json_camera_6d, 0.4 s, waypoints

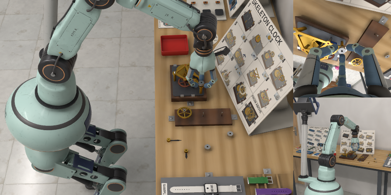R 195 -56 1687, 4 66 75, -13 74 -65, 26, tips 0 -21 147, 18 11 146, -18 11 147. Base. Camera 1315, -4 -66 -75
{"arm": {"position": [0.195, -0.056, 1.687], "rotation": [0.991, 0.075, -0.114, -0.132, 0.745, -0.654], "gripper": 0.026, "thumb": [0.000, -0.021, 0.147], "index": [0.018, 0.011, 0.146], "middle": [-0.018, 0.011, 0.147]}, "base": [0.000, 0.000, 0.000]}

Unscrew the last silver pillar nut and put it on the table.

{"arm": {"position": [0.195, -0.056, 1.687], "rotation": [0.460, 0.650, -0.605, -0.887, 0.366, -0.281], "gripper": 0.015, "thumb": [0.000, -0.015, 0.147], "index": [0.014, 0.008, 0.147], "middle": [-0.013, 0.007, 0.147]}, "base": [0.000, 0.000, 0.000]}
